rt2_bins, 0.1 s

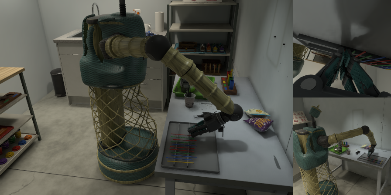R 662 -457 46, -80 -16 -58, 19 -98 0, 3. Base. Camera 874 -1502 778, -37 82 -45, 92 39 -4

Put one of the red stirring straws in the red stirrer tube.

0 128 130 137 130 124 130 244 128 128 128
